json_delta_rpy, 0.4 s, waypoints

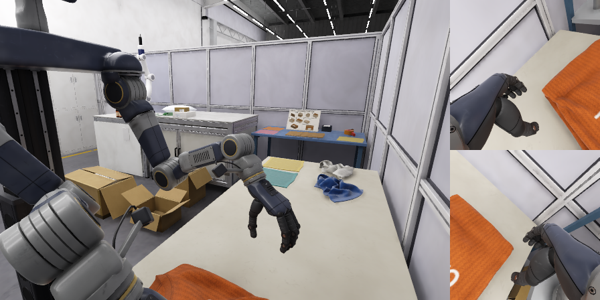R 599 -181 997, 2 6 -100, 98 21 4, 68, tips 15 6 125, 21 88 126, 3 88 125, -13 89 121, -28 90 109. L 599 147 997, 1 -7 -100, -97 23 -3, 68, tips 15 -6 124, 21 -88 125, 4 -89 126, -13 -89 122, -27 -91 109. Base. Camera 738 -343 1346, -45 86 -25, 88 47 1

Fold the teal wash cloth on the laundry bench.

{"right": {"position": {"x": -31.7, "y": -18.1, "z": 7.0}, "rotation": {"roll": -2.6, "pitch": -3.4, "yaw": 2.6}, "grip": 0.71, "thumb": {"thumb_x": 0.3, "thumb_y": -0.7, "thumb_z": 0.0}, "index": {"index_x": 0.1, "index_y": 0.6, "index_z": 0.2}, "ring": {"ring_x": 0.1, "ring_y": -0.3, "ring_z": -0.2}, "little": {"little_x": 0.3, "little_y": -0.5, "little_z": 0.1}}, "left": {"position": {"x": -33.5, "y": 34.9, "z": 6.5}, "rotation": {"roll": 2.7, "pitch": -4.0, "yaw": -1.2}, "thumb": {"thumb_x": 0.0, "thumb_y": 0.7, "thumb_z": 0.1}, "index": {"index_x": 0.2, "index_y": 0.1, "index_z": 0.3}, "middle": {"middle_x": 0.0, "middle_y": 0.1, "middle_z": 0.0}, "ring": {"ring_x": 0.0, "ring_y": -0.1, "ring_z": 0.0}, "little": {"little_x": -0.5, "little_y": 0.4, "little_z": -0.2}}, "base": {"forward": 0.1, "left": 0.0, "turn_left": 0.0}}
